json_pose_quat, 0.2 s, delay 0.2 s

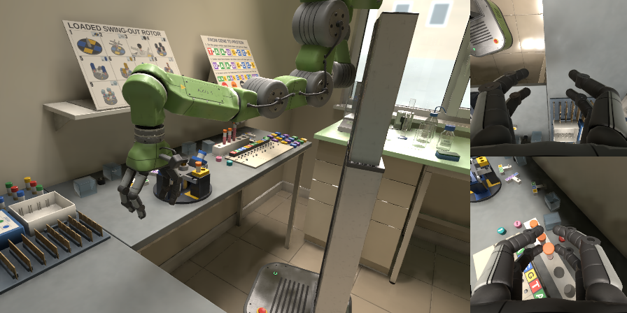R 496 -318 171, 53 55 -64, 72 -69 1, 13, tips 19 -15 146, 18 14 147, -18 16 148, -18 -17 148. L 342 603 186, -1 0 -100, 31 95 0, 63, tips 18 39 146, 18 -40 146, -18 -40 147, -18 39 146. Base. Camera -13 1083 527, 31 -88 -35, -93 -35 7
{"right": {"position": [0.496, -0.318, 0.171], "rotation": [0.164, -0.833, -0.358, -0.390], "gripper": 0.013, "thumb": [0.019, -0.015, 0.146], "index": [0.018, 0.014, 0.147], "middle": [-0.018, 0.016, 0.148], "ring": [-0.018, -0.017, 0.148]}, "left": {"position": [0.342, 0.603, 0.186], "rotation": [0.004, -0.159, -0.987, 0.000], "gripper": 0.063, "thumb": [0.018, 0.039, 0.146], "index": [0.018, -0.040, 0.146], "middle": [-0.018, -0.040, 0.147], "ring": [-0.018, 0.039, 0.146]}, "base": [0.000, 0.000, 0.000]}

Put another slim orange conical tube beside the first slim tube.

{"right": {"position": [0.475, -0.286, 0.217], "rotation": [0.195, -0.804, -0.416, -0.377], "gripper": 0.014, "thumb": [0.019, -0.015, 0.147], "index": [0.018, 0.015, 0.147], "middle": [-0.018, 0.011, 0.146], "ring": [-0.018, -0.011, 0.145]}, "left": {"middle": [-0.018, -0.039, 0.147], "ring": [-0.018, 0.040, 0.146]}}
